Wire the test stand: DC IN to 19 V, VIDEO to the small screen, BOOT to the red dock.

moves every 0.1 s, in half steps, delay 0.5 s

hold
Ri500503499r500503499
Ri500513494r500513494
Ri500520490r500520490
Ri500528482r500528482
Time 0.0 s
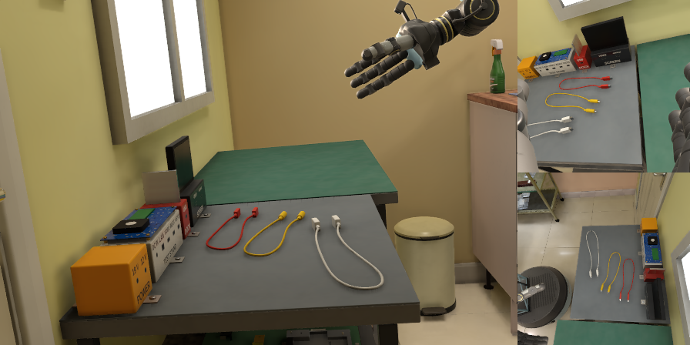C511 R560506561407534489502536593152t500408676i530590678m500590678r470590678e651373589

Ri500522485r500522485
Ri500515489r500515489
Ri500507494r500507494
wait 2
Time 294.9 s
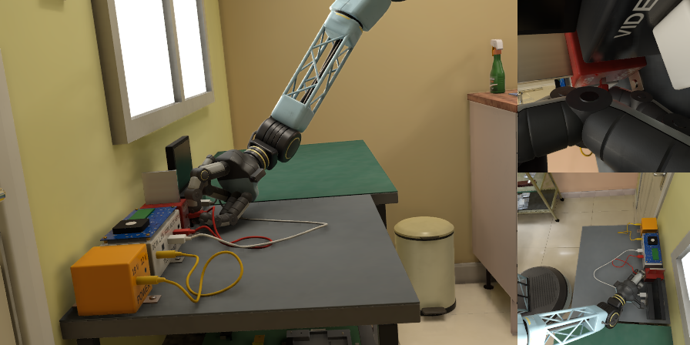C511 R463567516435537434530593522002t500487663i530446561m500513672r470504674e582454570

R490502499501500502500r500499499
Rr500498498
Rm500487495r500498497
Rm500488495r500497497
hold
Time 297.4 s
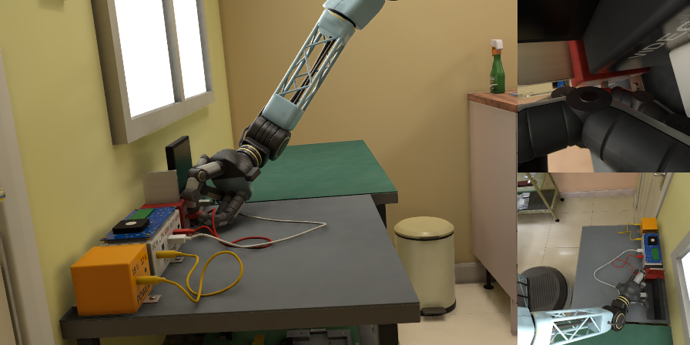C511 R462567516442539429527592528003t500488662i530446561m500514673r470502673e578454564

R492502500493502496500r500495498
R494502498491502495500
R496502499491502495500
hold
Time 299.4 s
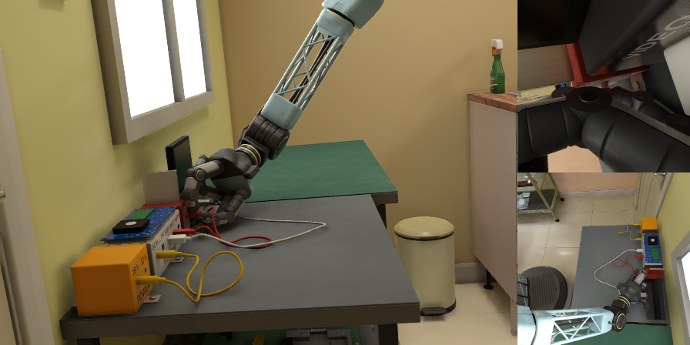C511 R462567515442539429532592524003t500488662i530446560m500514673r470502672e578454564

R484502497507498506500r500497499
R482502499508500509500
R482502499506500508500
R482500499
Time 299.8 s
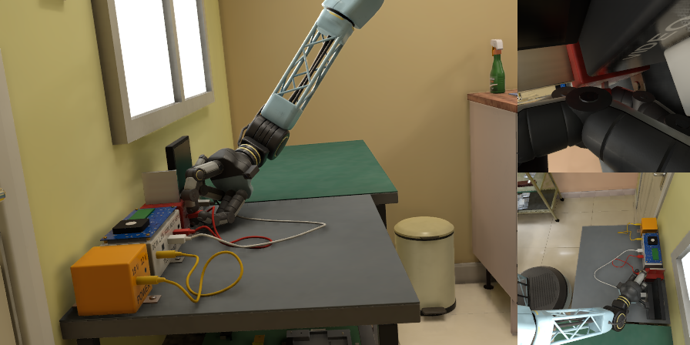C511 R462567515442539429533592524003t500489662i530446560m500515673r470503673e578454564

Re497510495
R482500499502498501500r500498499
Rr500497498
Rm500488495r500495497
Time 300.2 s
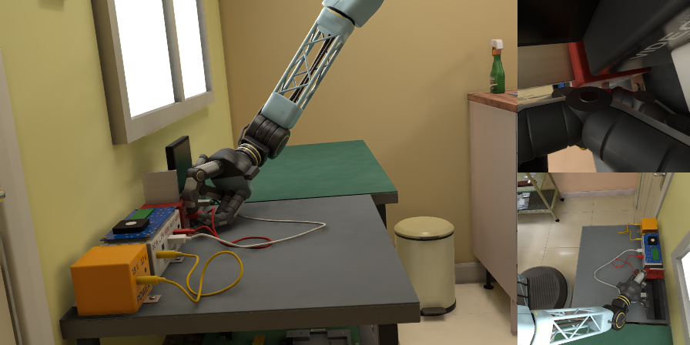C511 R461567515441540430529592528003t500489662i530446561m500515673r470503673e578453564

Rr500493497
R483500501r500492497
R482500503500496500500r500491496
R482500505500494500500
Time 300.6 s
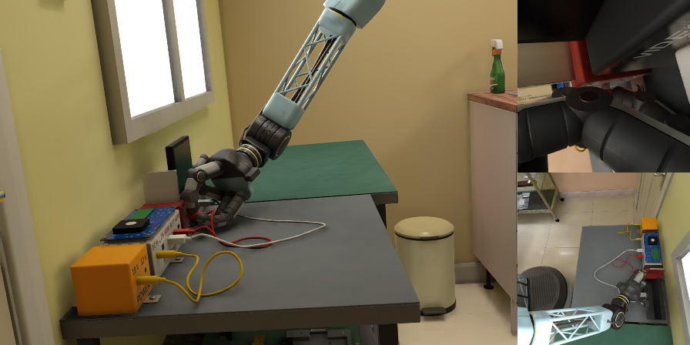C511 R461567515440540431528592529003t500489662i530446561m500515673r470503673e579453565

R482500505502494501500
hold
hold
R489500503
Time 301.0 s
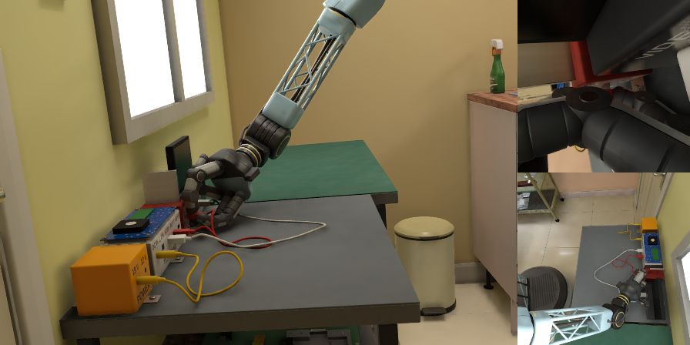C511 R461567515440540431528592529003t500489661i530446561m500516673r470503672e579453565

R496500501
hold
hold
R494500500500496500500t500492504m500507501r500499500
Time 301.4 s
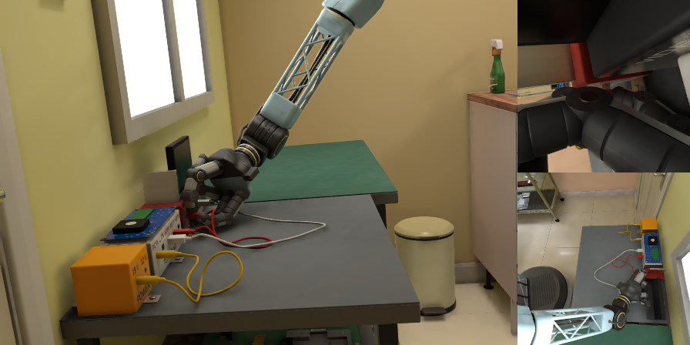C511 R461567515442540429527591530003t500489662i530446561m500516673r470503672e578454564

Rt500486504m500509504
Rm500506503
Rt500491502m500503503r500501500
Rt500495500m500500502
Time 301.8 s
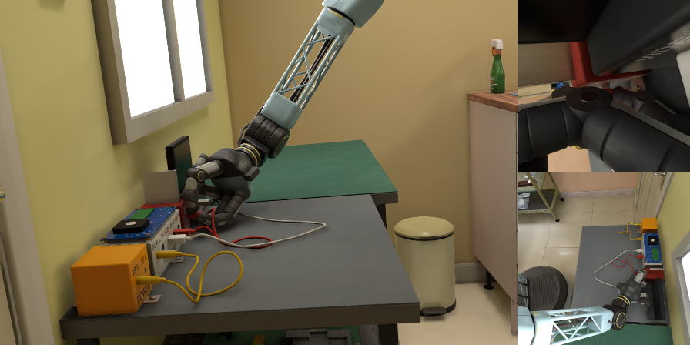C511 R461567515441540430527592530004t500489662i530446561m500516673r470502672e578453565

Rt500499499m500499502r500502500
hold
Rt500503501m500499499r500500501
Rt500506501r500499501
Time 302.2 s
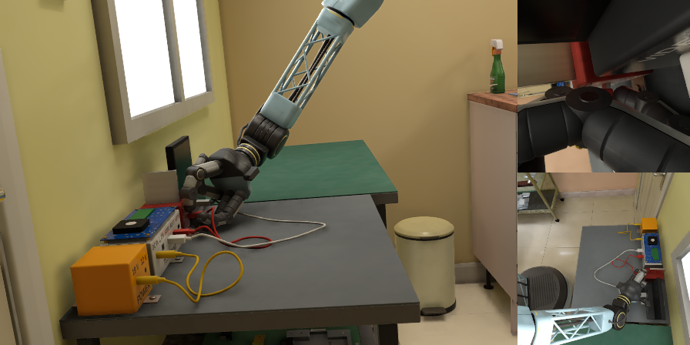C511 R461567515442540429527591530016t500481664i530446561m500520675r470501672e578453564

Rt500509499m500500499r500498501
Rt500508496
Rt500501498r500498500
Rt500497498
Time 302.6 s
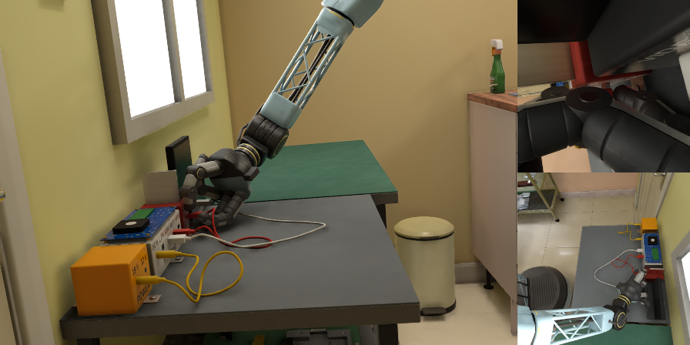C511 R461567515442541429527591530017t500479663i530446561m500520677r470502672e578453564

R495500503t500492499r500499499
Rt500496499r500500499
R494500505t500499500r500501498
R494500507r500502499
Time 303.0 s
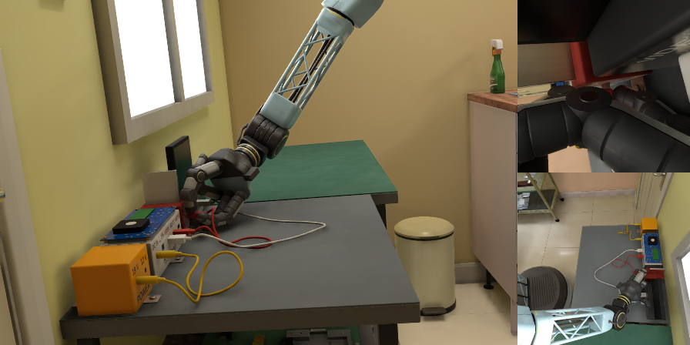C511 R461567515442540429527591530011t500485663i530446561m500519676r470502673e578453564

Rt500501501r500503499
R496498507t500500502r500503501
R496498507r500502503
R494500507t500500502r500497501
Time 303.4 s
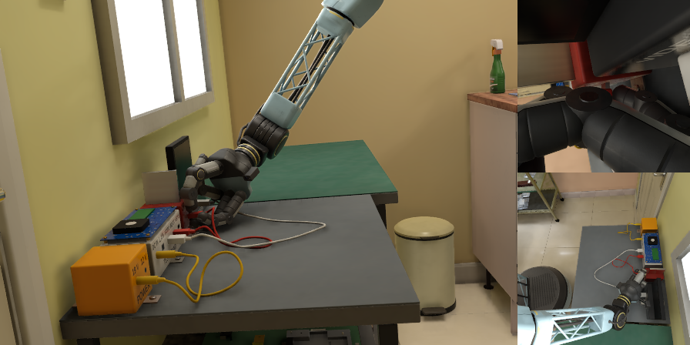C511 R461567515442540429527591530013t500482661i530446560m500519676r470501672e578453564

Rt500500502r500494500
Rt500500501r500494500
Rt500501498r500494500
Rt500496499
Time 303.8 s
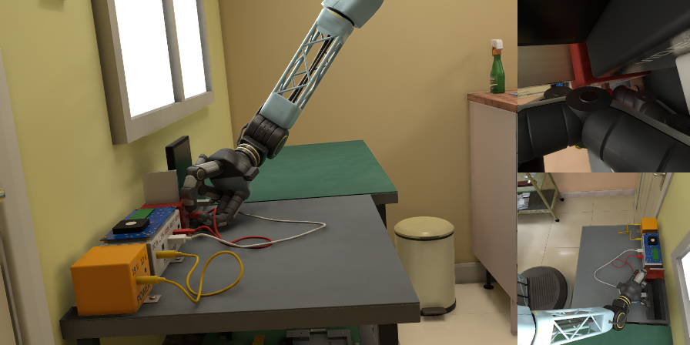C511 R461567515442541429527591530014t500482662i530446560m500519676r470504671e578453564

Rt500496499r500498499
Rt500500498r500502499
Rt500503498r500506500
Rt500503499r500506500
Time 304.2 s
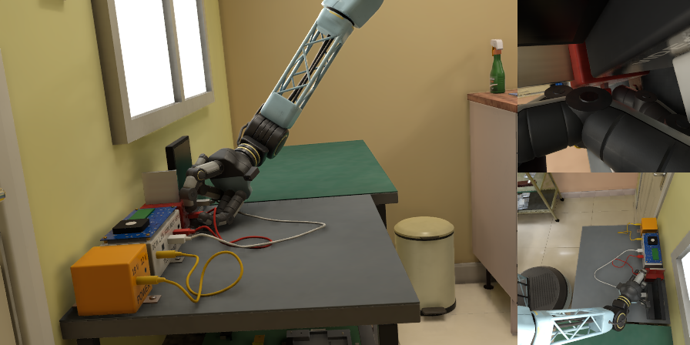C511 R462567516442541429527591530014t500482664i530446560m500519676r470501672e578453564

Rr500507501
Rt500501501r500506501
Rt500500501r500503502
Rt500500501r500498502
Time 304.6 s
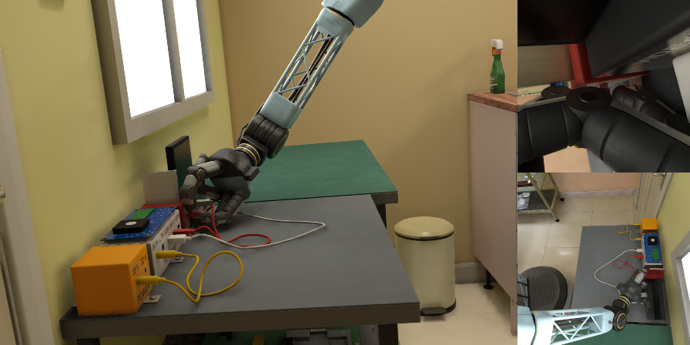C511 R461567516442541429527591530016t500479662i530446560m500519676r470498671e578453564

Rr500494500
Rr500494500
Rr500493499
Rt500501499r500492499
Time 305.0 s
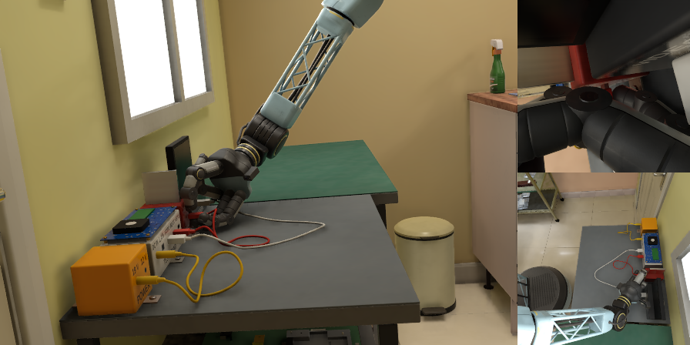C511 R461567516442541430527591530014t500482662i530446560m500519676r470505672e578453564

Rr500492497
Rr500493496
Rr500497497
Rr500502499
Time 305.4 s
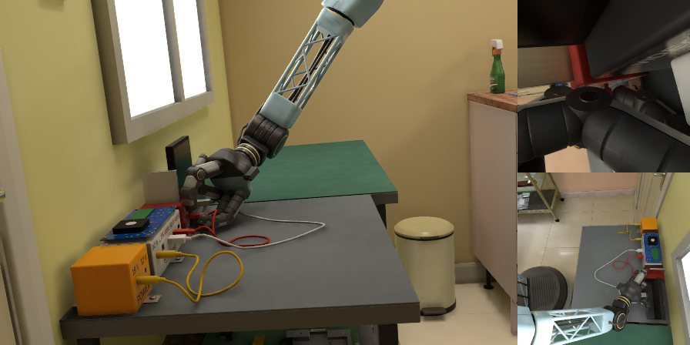C511 R461567516442541430527591530013t500482662i530446560m500519676r470505673e578453564

Rr500506500
Rt500499501r500508501
R498498501r500509503
R500500500t500499501r500508505
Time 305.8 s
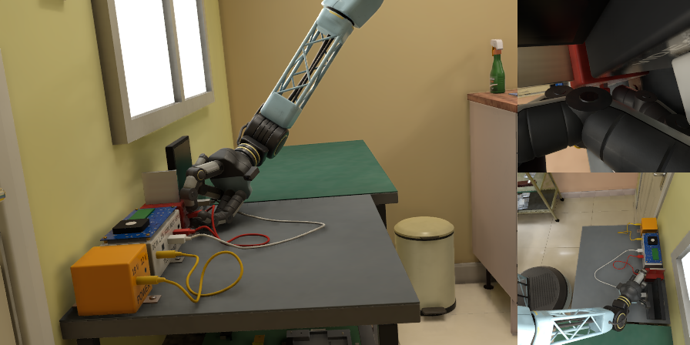C511 R461567516442541429527591531013t500483662i530446560m500519676r470498671e578453564

Rt500499501r500501503
R498500499t500499502r500495501
Rr500493500
Rt500499502r500492498
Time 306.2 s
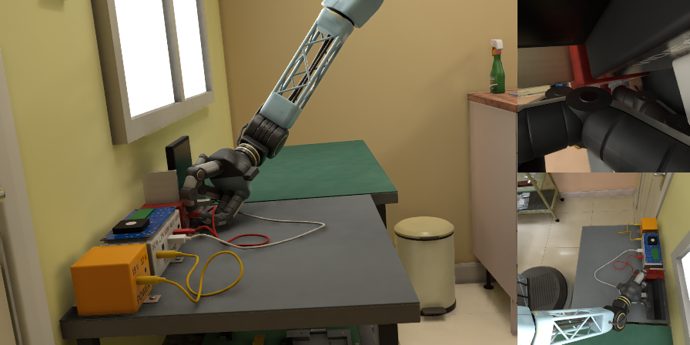C511 R461567516442541430527591530012t500483662i530446560m500519676r470502670e578453564

R498500499t500499502r500489495
Rr500508502
hold
Rt500501499r500513506
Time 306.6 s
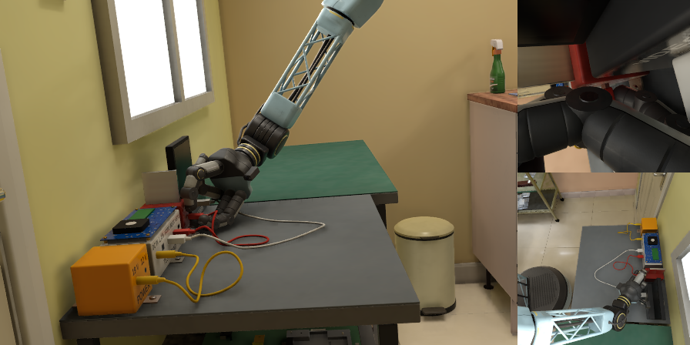C511 R461567516442541430527591530014t500482663i530446560m500519676r470507674e578453564

Rt500500497r500513505
Rt500499498r500513504
Rt500498498r500509501
Rt500500499r500501499
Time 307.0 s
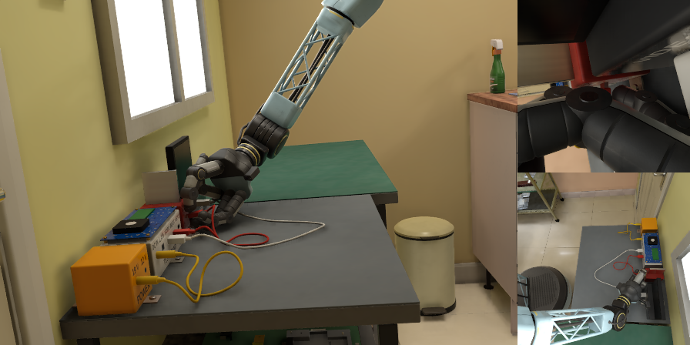C511 R462567516442541429527591530015t500481665i530446560m500519676r470500672e578453564

Rt500500498r500497498
Rt500499498r500496499
hold
Rt500502498
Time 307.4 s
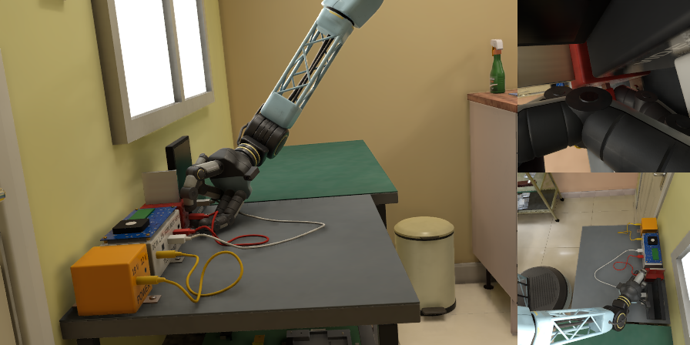C511 R461567516442541429527591530015t500481663i530446561m500519676r470517679e578453564

Rt500503499
Rt500503500
Rt500501501
R501500498508496500500t500500502
R499502496516496501500t500500502
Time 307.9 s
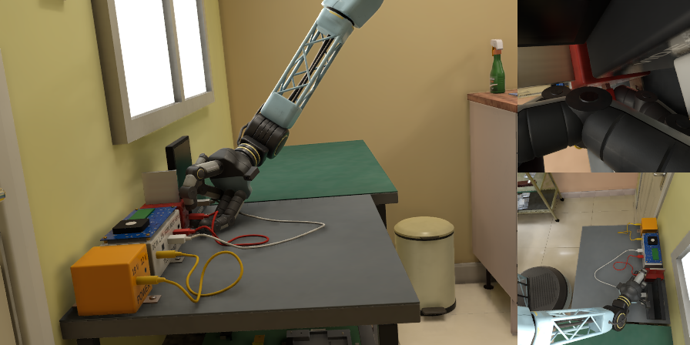C511 R461567516442541430527591530016t500480661i530446561m500519676r470517678e578453564

R499502496522496502500t500500502
R500502494523496501500t500499502m500500501r500501500
R501502496523498499500t500499502m500500502
R501502496521498500500t500499502r500502500
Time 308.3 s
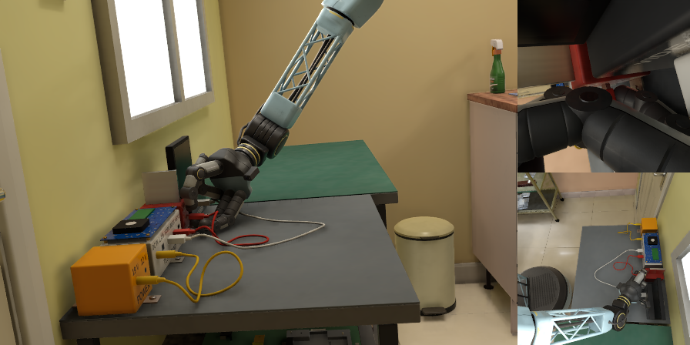C511 R461567516442541430527591531014t500482661i530446560m500519676r470517678e578453564

R502502499515500500500t500499502r500504500
Rt500499502m500499500r500506501
Rr500509502
Rr500511503
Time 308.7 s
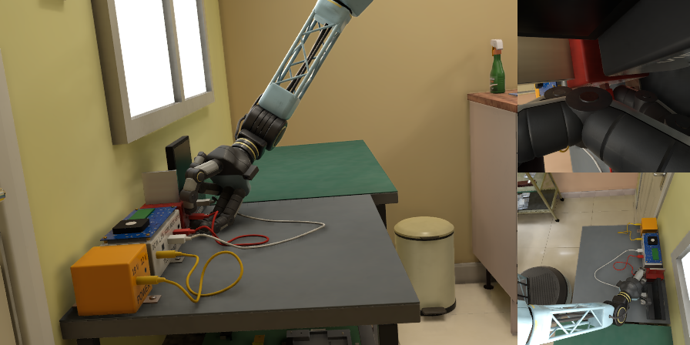C511 R461568515443549435526587543014t500482663i530446561m500519676r470517678e576447562

Rr500512503
R505500506508498500500t500501498r500512503
R507500511516498501500t500499498r500512503
R510496515524498503500t500501498e505470506
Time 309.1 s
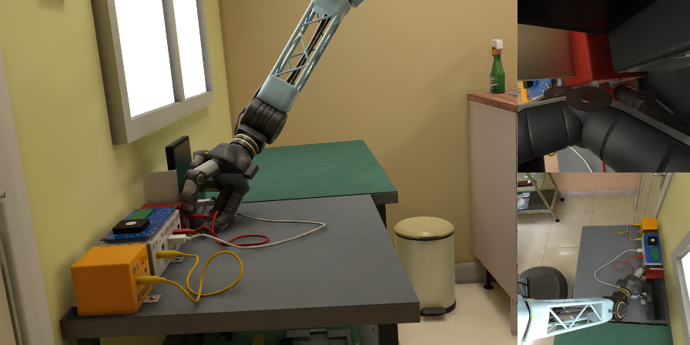C511 R462568515443556440526581552015t500480666i530446561m500519678r470516677e576442560

R512496516529498502500t500499500r500509502
R515492513530496503500t500500501r500505501
R513490504530496503500r500500501e511468512
R511492499532498503500t500500502r500494498e521480527
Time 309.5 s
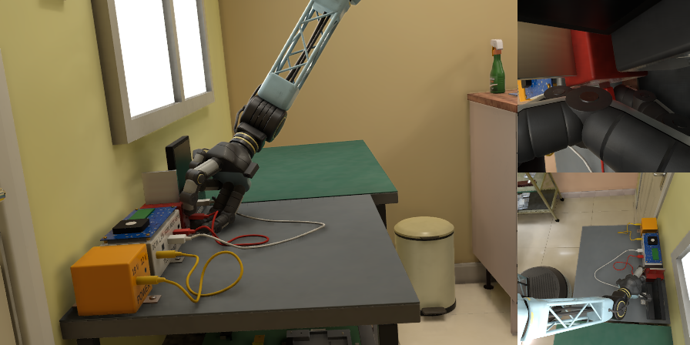C511 R462568515443557441526580554015t500481666i530446561m500519678r470518678e575440560

R511492499532498503500t500500501r500493498e521490529
R511492493530498503500
R511492493530498503500e509496513
R511494493531498501500e501488498
